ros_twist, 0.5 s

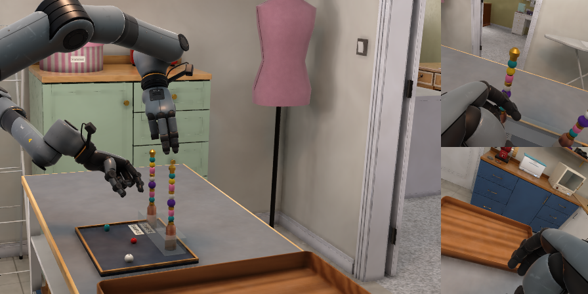R 605 -132 291, 16 -4 -99, -34 -94 -2, 37, tips 17 20 124, 26 73 125, 6 74 125, -13 40 66. L 555 27 134, 29 -66 -70, -86 -50 12, 26, tips 16 -18 123, 26 -75 125, 6 -44 75, -13 -40 67. Base. Camera 78 -1494 640, 42 88 -23, 90 -43 4

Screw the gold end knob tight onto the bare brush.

right_twist: {linear: {x: -0.047, y: -0.073, z: 0.062}, angular: {x: -0.10, y: -0.29, z: 0.38}}
right_gripper: {position: 0.037}
right_thumb: {thumb_x: 0.000, thumb_y: 0.000, thumb_z: 0.000}
right_index: {index_x: 0.000, index_y: 0.000, index_z: 0.000}
right_middle: {middle_x: 0.000, middle_y: 0.000, middle_z: 0.000}
right_ring: {ring_x: 0.000, ring_y: 0.000, ring_z: 0.000}
left_twist: {linear: {x: 0.000, y: 0.000, z: 0.000}, angular: {x: 0.00, y: 0.00, z: 0.00}}
left_gripper: {position: 0.025}
left_thumb: {thumb_x: 0.000, thumb_y: 0.000, thumb_z: 0.000}
left_index: {index_x: 0.000, index_y: 0.000, index_z: 0.000}
left_middle: {middle_x: 0.000, middle_y: 0.000, middle_z: 0.000}
left_ring: {ring_x: 0.000, ring_y: 0.000, ring_z: 0.000}
cmd_vel: {linear: {x: 0.000, y: 0.000}, angular: {z: 0.000}}
